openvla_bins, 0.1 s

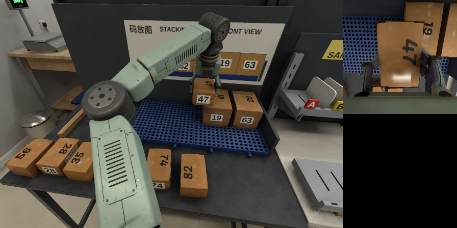R 130 -98 664, 4 61 79, 99 8 -11, 82. Base. Head -1 38. Camera 1352, 0 -79 -61

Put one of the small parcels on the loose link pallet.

120 124 144 128 128 128 170 128 128 128 128 128
